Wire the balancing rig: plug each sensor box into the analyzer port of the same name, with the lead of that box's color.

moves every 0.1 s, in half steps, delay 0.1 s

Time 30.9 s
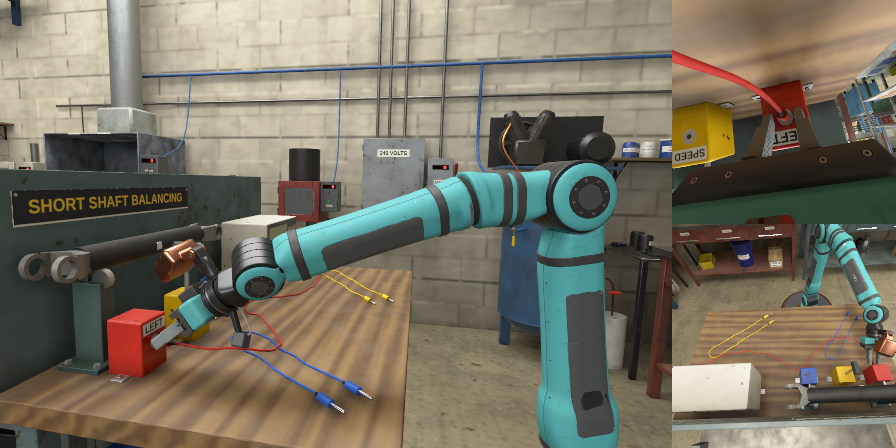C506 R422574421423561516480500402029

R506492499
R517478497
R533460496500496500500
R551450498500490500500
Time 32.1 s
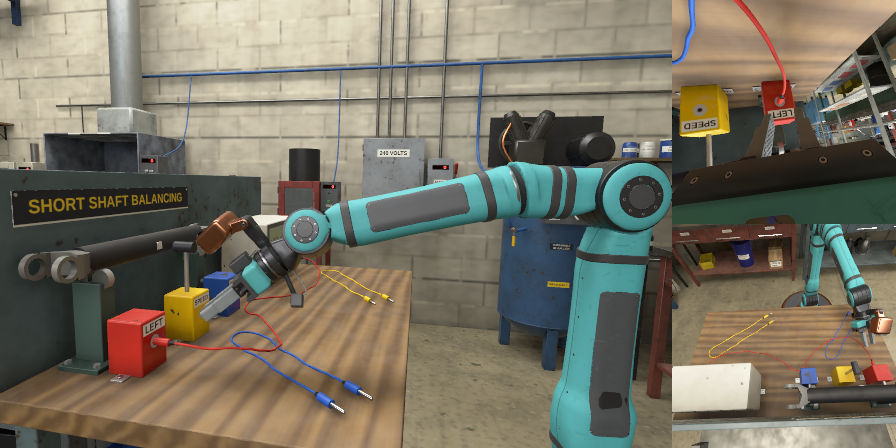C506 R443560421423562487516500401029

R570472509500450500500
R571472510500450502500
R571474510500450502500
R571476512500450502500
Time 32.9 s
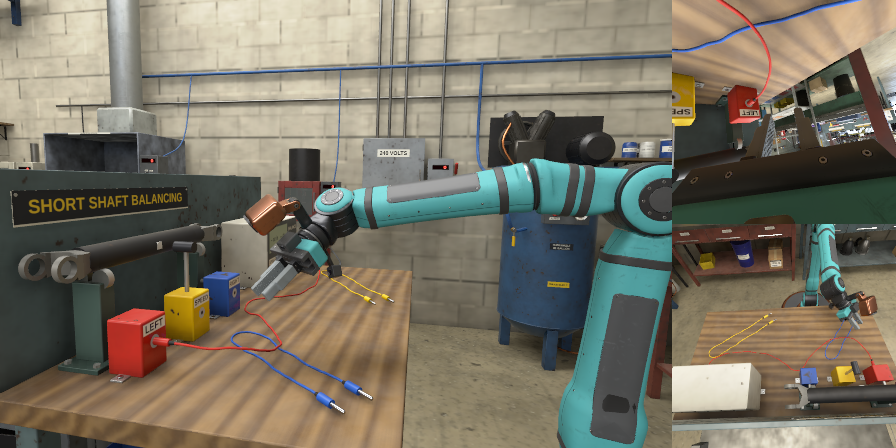C506 R467553425441561447567501426029

R576494517500450498500
R576498517498450498500
R576500517498450498500
R576506517500450498500
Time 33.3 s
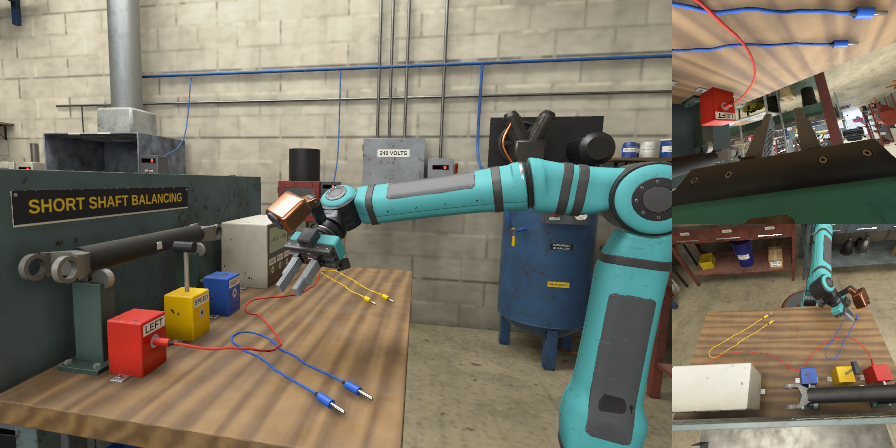C506 R479552428459561432586500448029

R576510517500450498500
R574514516500450498500
R572518518500450498500
R568522517500454498500
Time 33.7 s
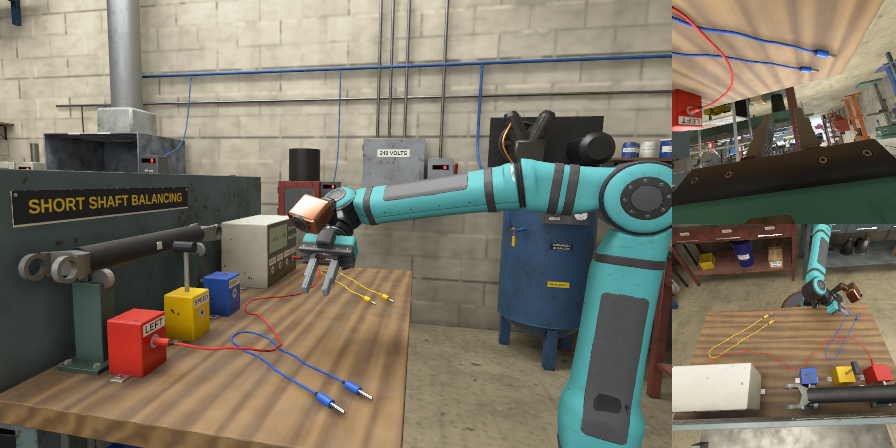C506 R492553431479561423597501475029

R562524514500458498500
R557524513502468498500
R549524511503476496500
R537520507
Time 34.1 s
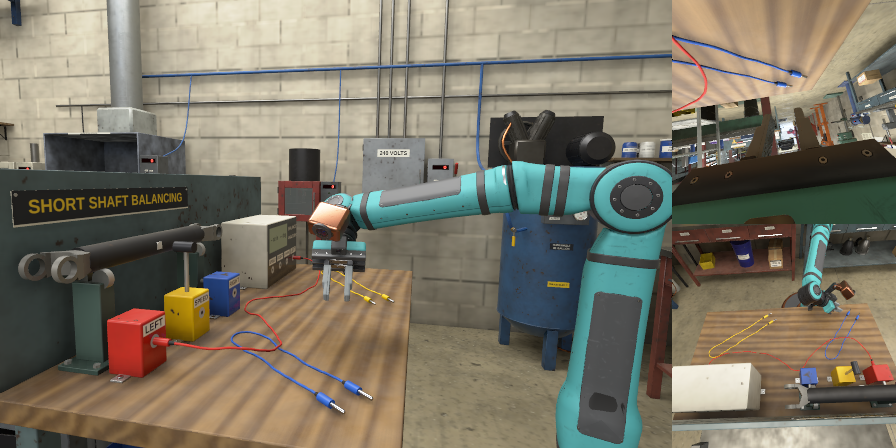C506 R502557433497561421600501497029

R522512504500492498500
hold
hold
hold
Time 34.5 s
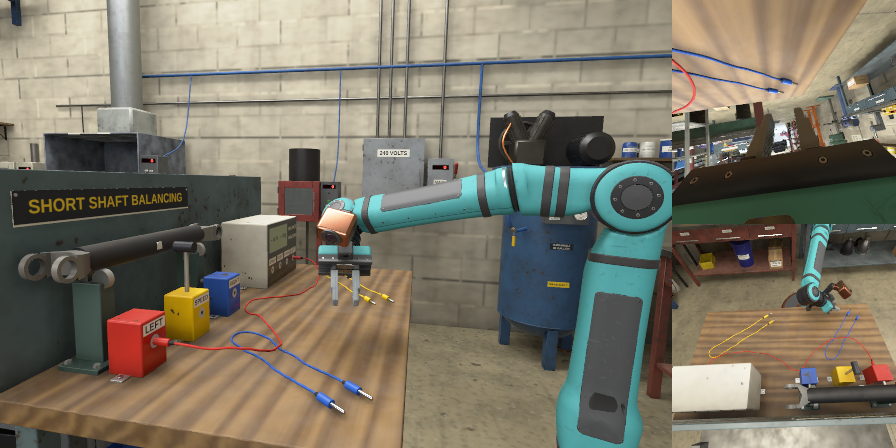C506 R505559434501561421600500502029

hold
B500499500
B500493500
B500484500
B501473499
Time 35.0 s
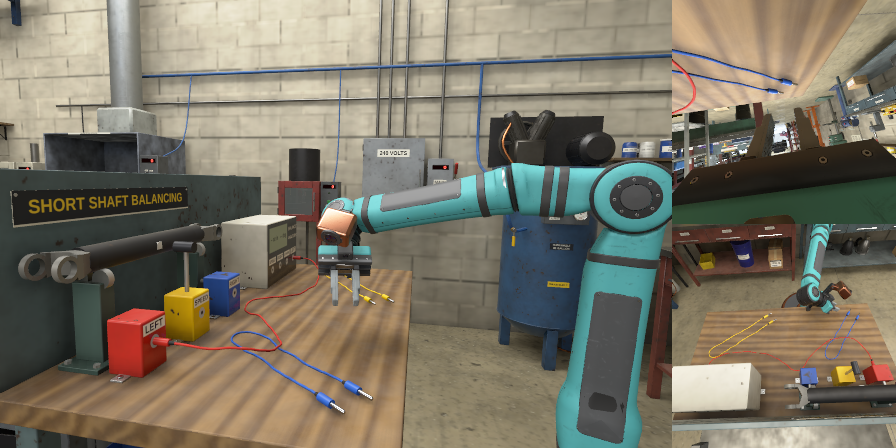C506 R505559435501561421600500502029

B501464499
B500455499
B500448500
B500442499
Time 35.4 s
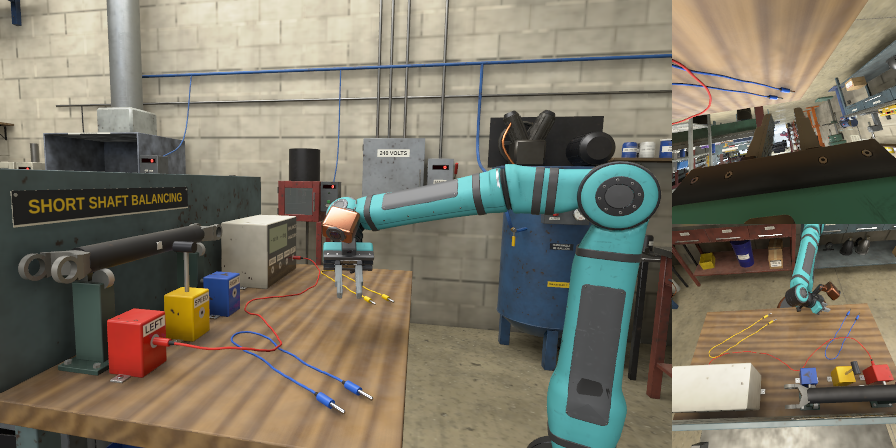C506 R508559449501561421600500502029

B500437499
B500433499
B500431499
B500431499
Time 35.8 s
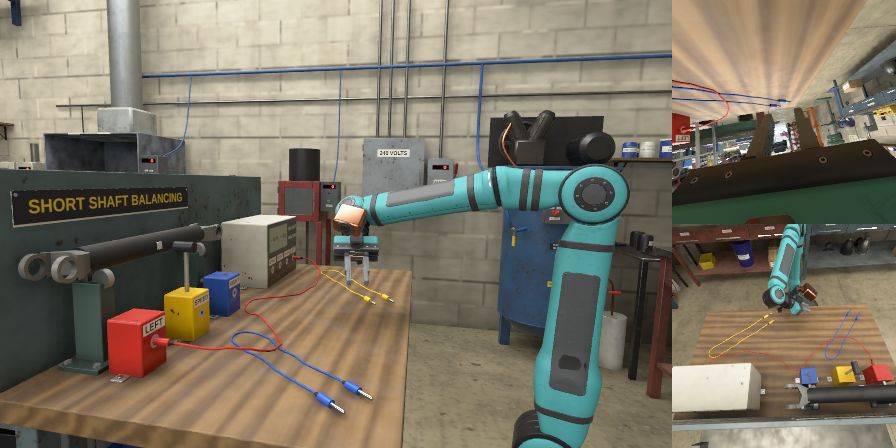C506 R514559476501561421600500501029

B501433499
B501436499
B500441499
B500447499
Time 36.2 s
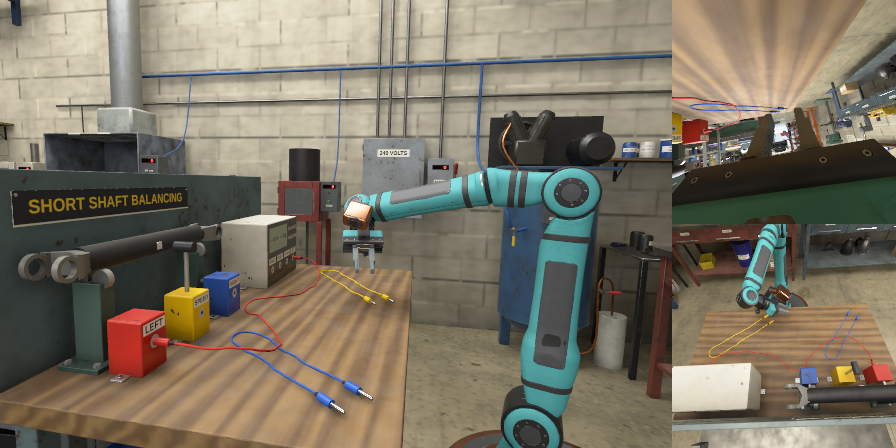C506 R520559505501561421600500501029

B500454499
B500462499
B500471499
B500481500
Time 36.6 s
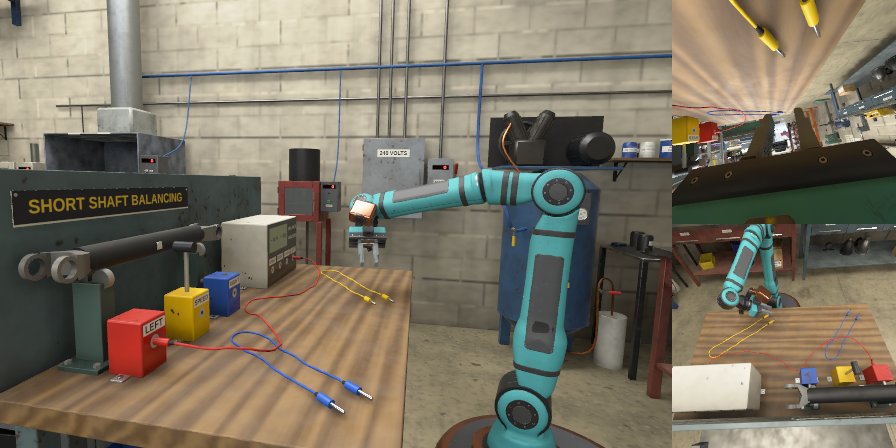C506 R525559525501561421600500501029

B500491500
hold
hold
hold
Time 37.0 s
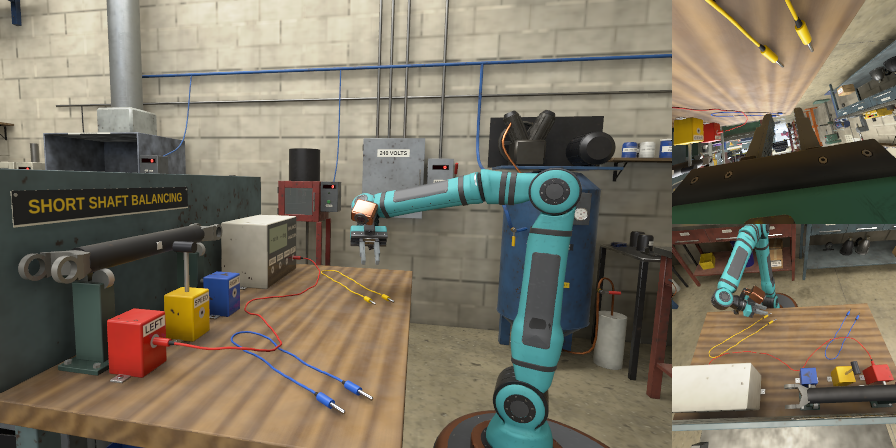C506 R526559530501561421600500501029

hold
R500510498500494500500
R499520496498488500500
R497530493498480500500
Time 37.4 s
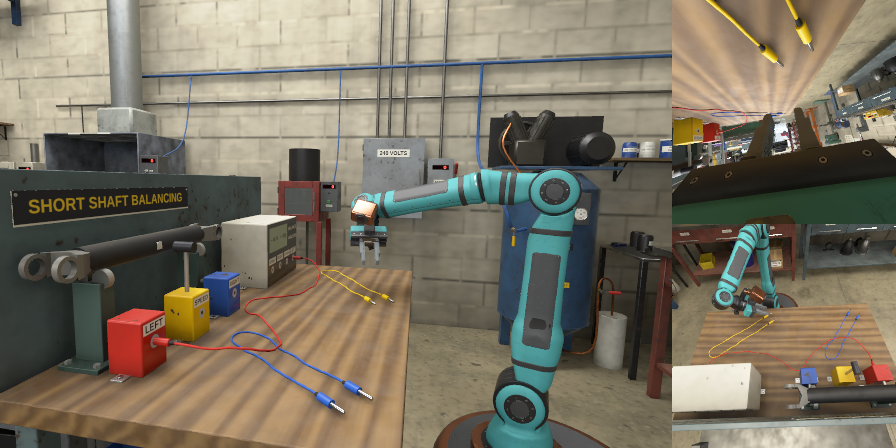C506 R526560530501561421600500501029

R497532493496474499500
R499536494496468499500
R499538496496464499500
R499538496496464499500
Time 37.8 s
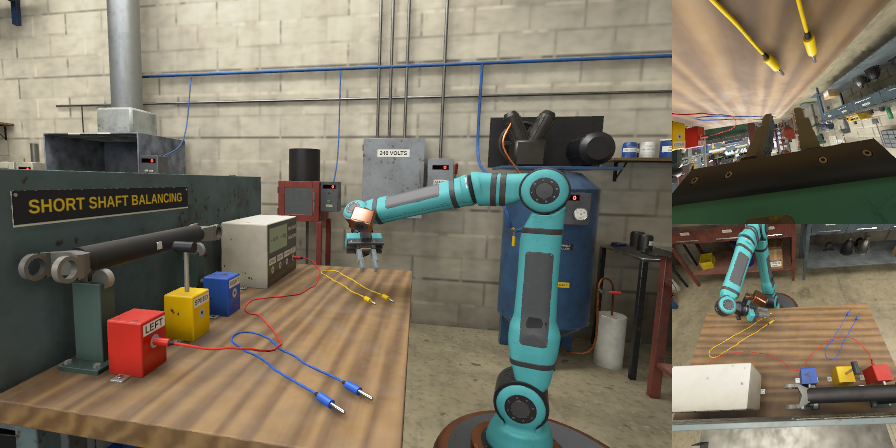C506 R525565529512560421599500515029

R499534496496466499500
R499530496496472499500
R499528496498480500500
R499520496
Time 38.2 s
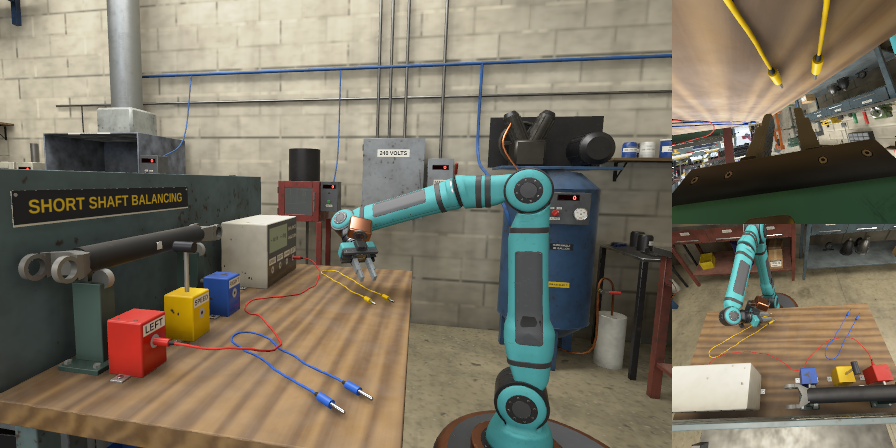C506 R525572529528558423594500534029

hold
R502500498500498500500
hold
hold
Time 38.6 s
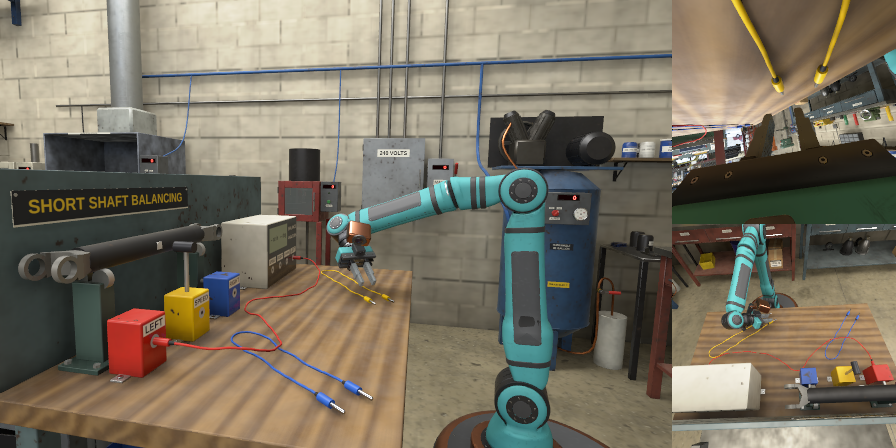C506 R525574528532558425592500539029

R502516500
R502532500
R502546500
R502550500
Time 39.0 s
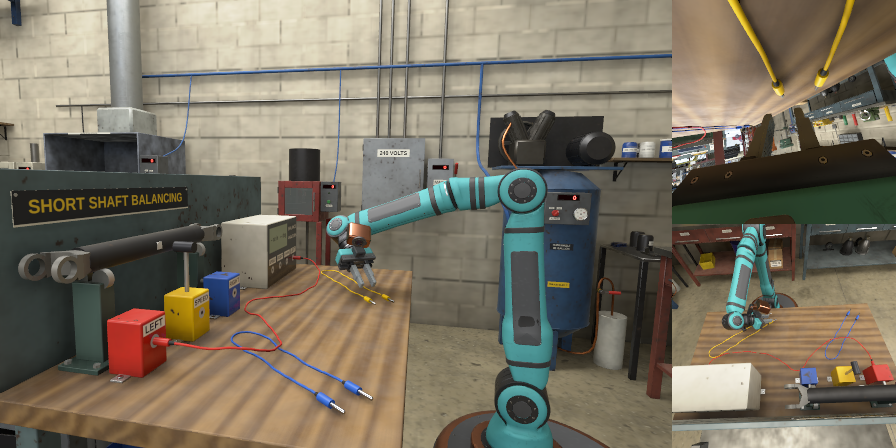C506 R525577528532558425592500539029

R502542500
R502532500
R502518500500500500500
R502508498
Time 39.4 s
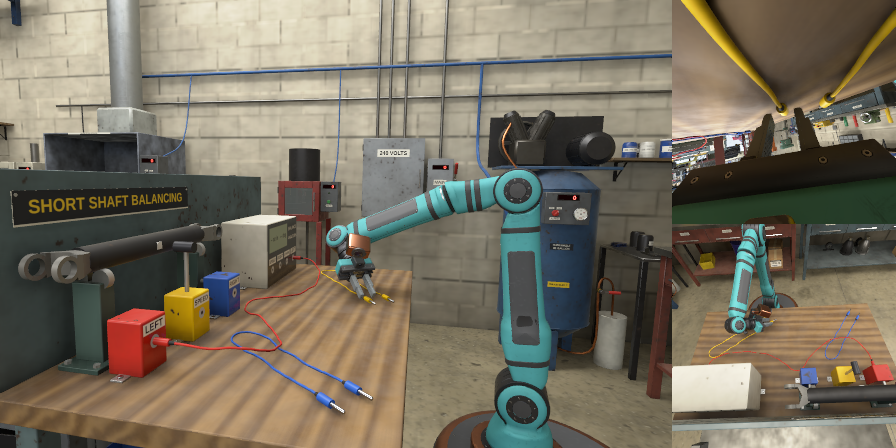C506 R524584528532557425592500539029

hold
R500498498500500500471
hold
hold
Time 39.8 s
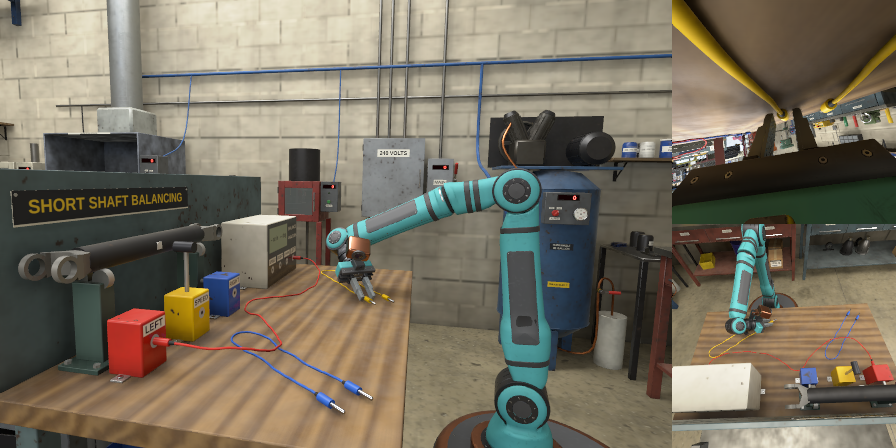C506 R525586528532557425592500539014

R502498500
hold
hold
R500480500500502500500
R495462503500504500500
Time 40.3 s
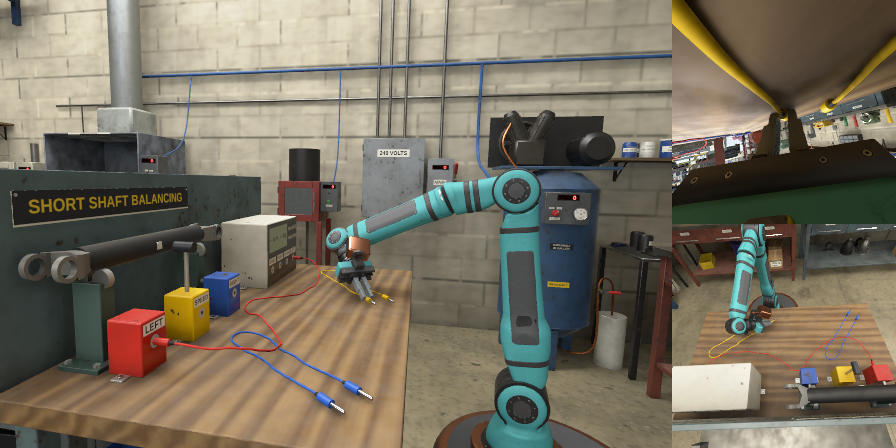C506 R524586528532557424592500539012

R489450506500512500500
R484450511500524500500
R477454514500534500500
R474460517500542500500
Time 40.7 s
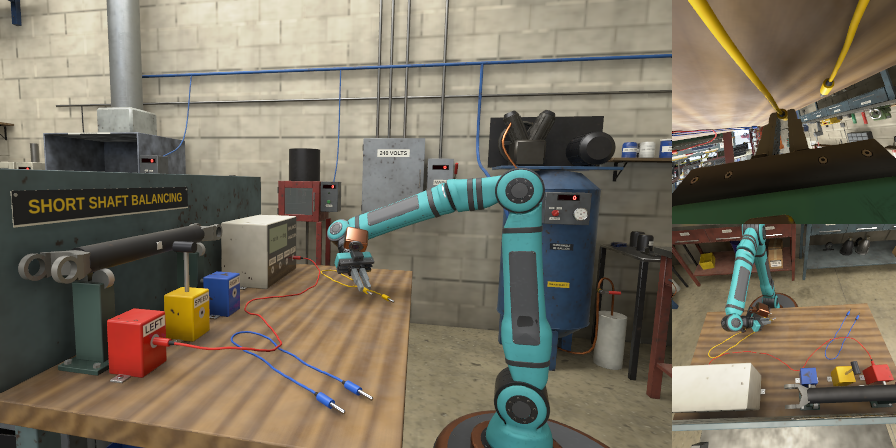C506 R522578530526557422595500531012

R470466519500546500500
R467470522500548502500
R465474524500548502500
R463476523500548502500
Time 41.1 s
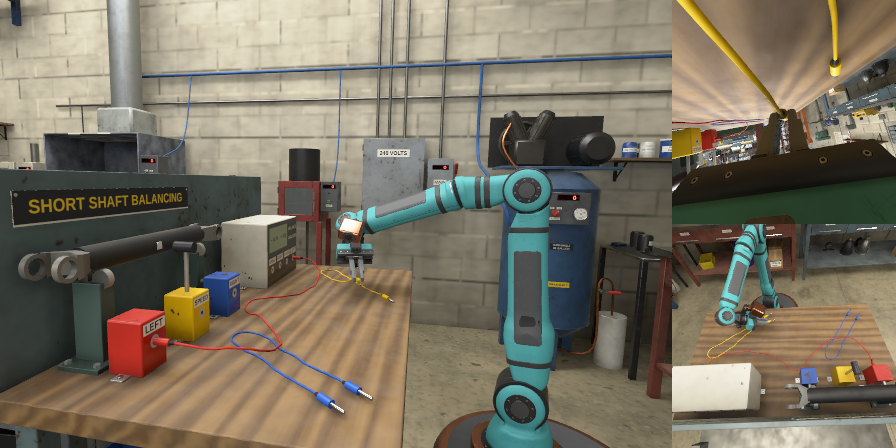C506 R517572533504557418600500505012

R461480525500548500500
R461480525500546500500
R461482525502546500500
R460484527502548500500
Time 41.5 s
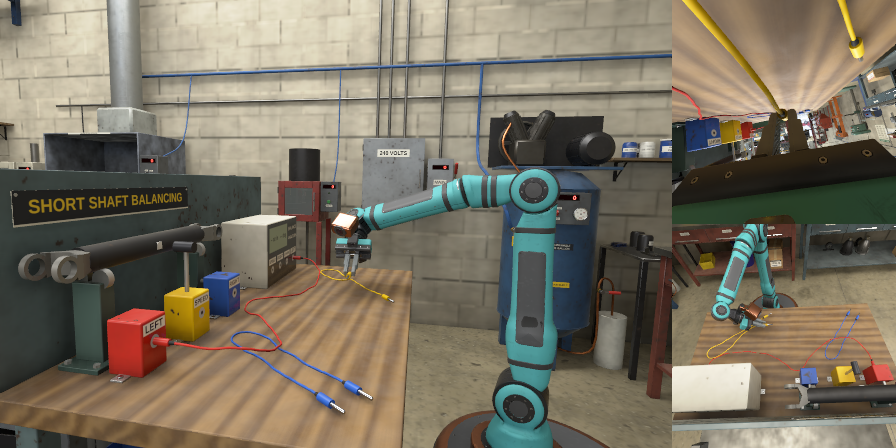C506 R510569538482557420598499478012

R460486527502548502500
R462488527500548502500
R460488527500548502500
R460488527500548500500
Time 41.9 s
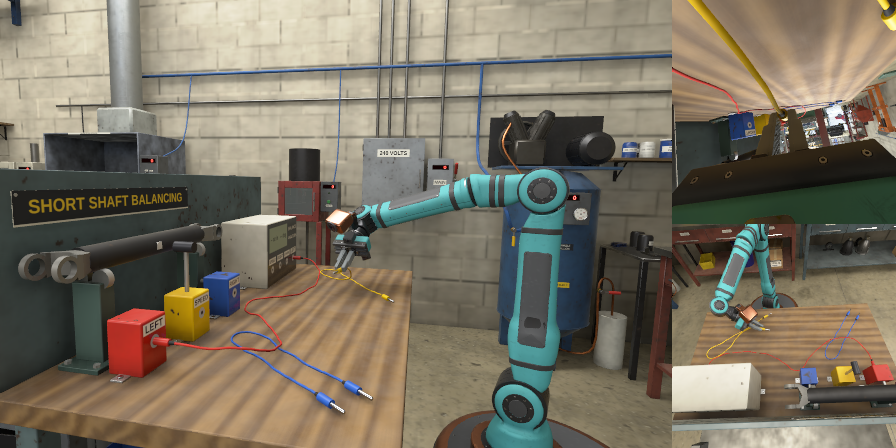C506 R503567543461557428588499452012

R460490527502548500500
R460490527502548500500
R460490527502548500500
R458492527502548502500
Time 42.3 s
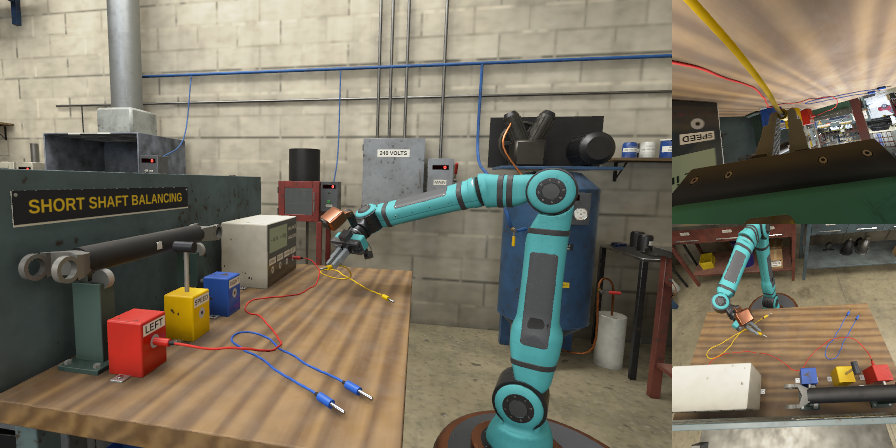C506 R496566547443557441571499430012

R458492527502548502500
R458492527502548502500
R460494527502548500500
R459496525502548500500
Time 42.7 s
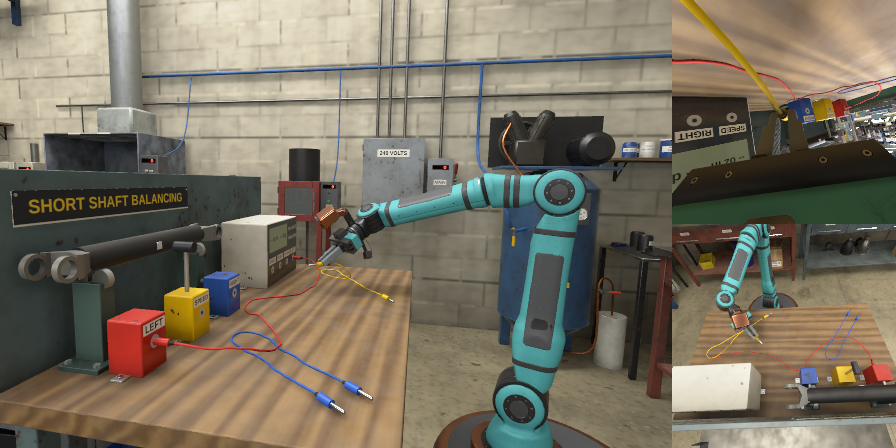C506 R489565552429557459549499413012

R459496525502548500500
R459496525500548500500
R457496522500548500500
R457496522502546500500
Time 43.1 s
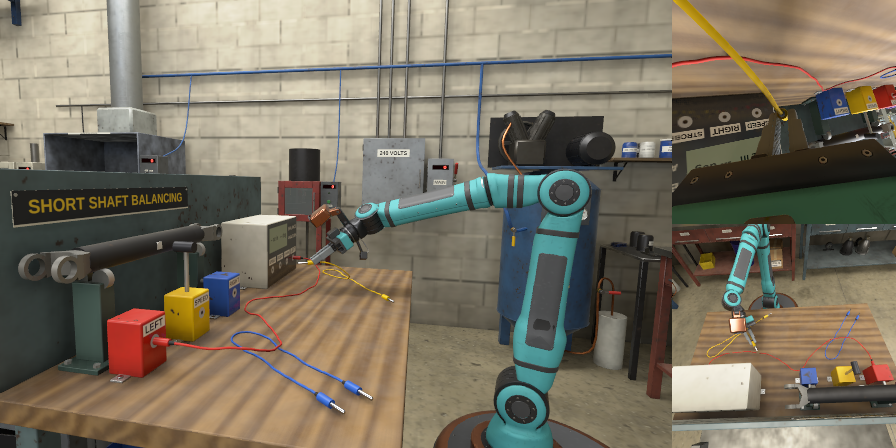C506 R481565557421558481523499403012

R457498520502546500500
R459498521502546500500
R460498517502542502500
R461498515502536502500
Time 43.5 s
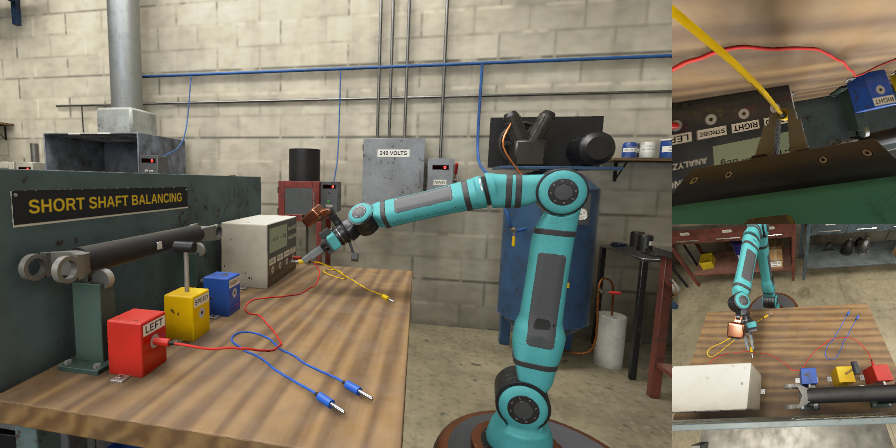C506 R474565561419558503496499400012

R461500513502526502500
R463500511500518502500
R474500507500512500500
R487500504500506500500
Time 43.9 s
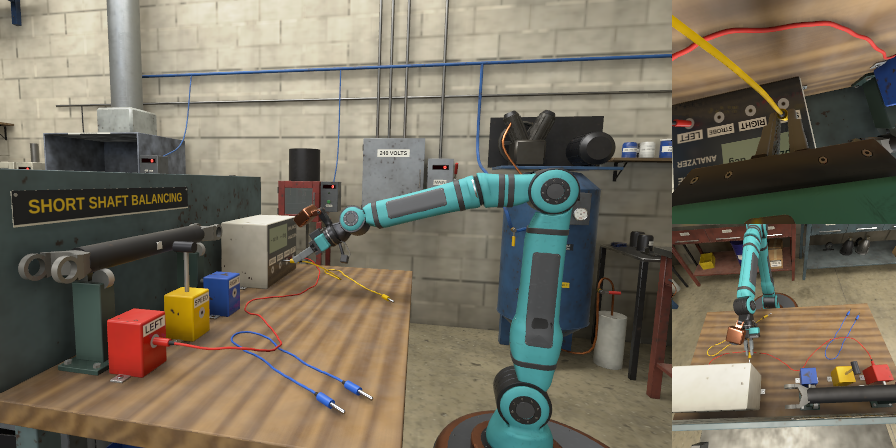C506 R467565563419557515481500402012

hold
hold
hold
R500508500
R498518502
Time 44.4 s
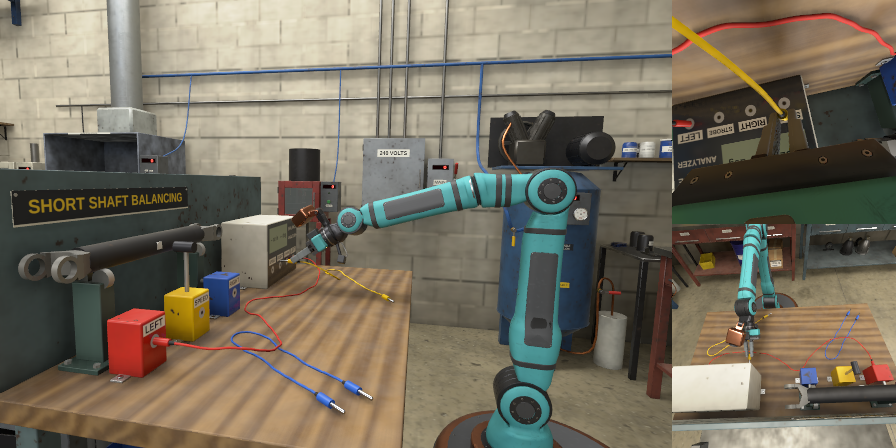C506 R466565563420557517479500402012

R493530503
R489536504
R487532504
R487526506
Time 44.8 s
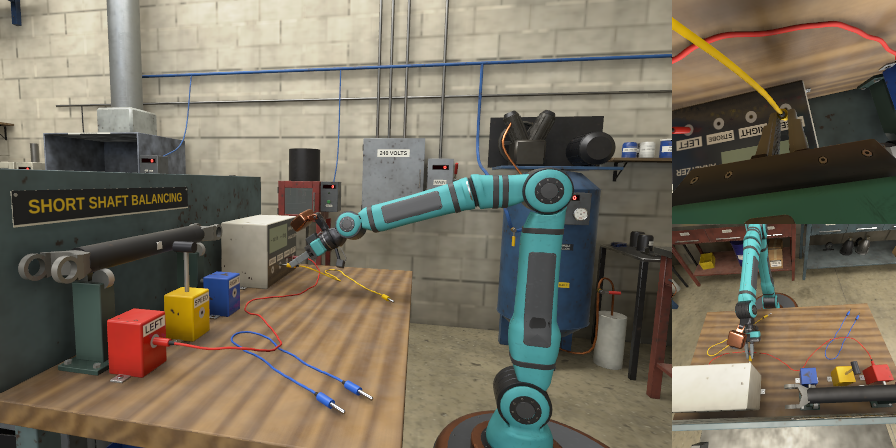C506 R465570564420557517479500402012

R485514505
R483506505
R479500504
R475498503
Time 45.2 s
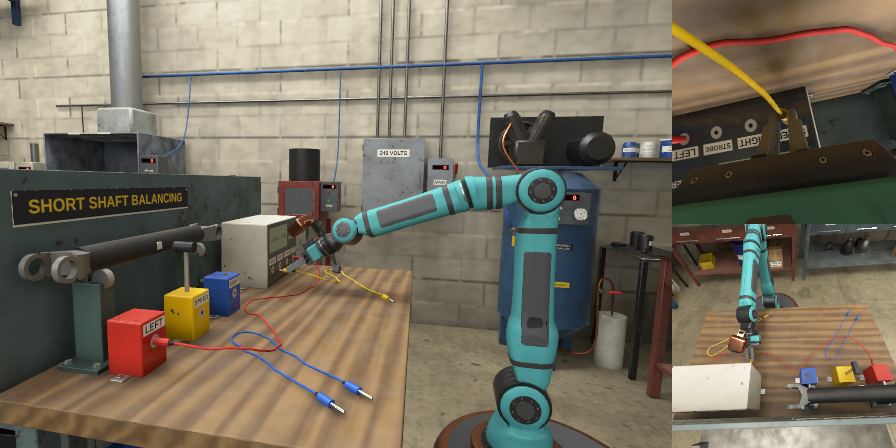C506 R462574565420557517479500402012

R468498506
R464498507500500502500
R462498507
R462498507501500504500
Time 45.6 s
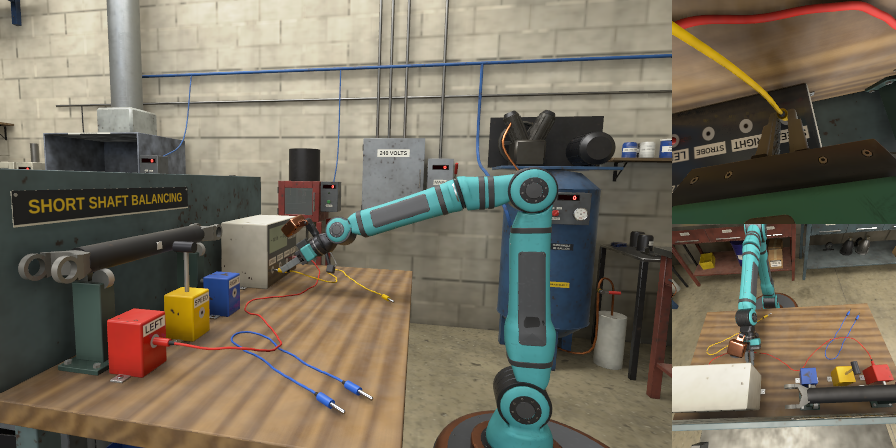C506 R457574566420558517479500402012

R468498506
R471498505
hold
R487498502
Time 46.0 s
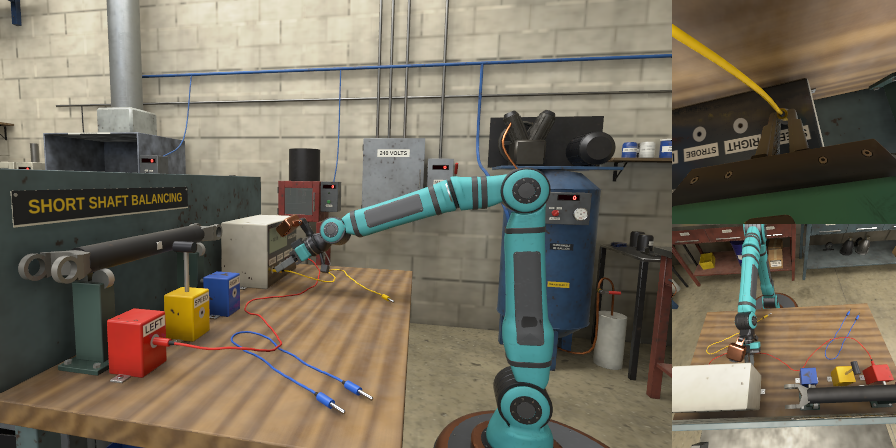C506 R453574567420557517479500402012

R494498501500500502500
R498498500
R502498498
R504498499
hold
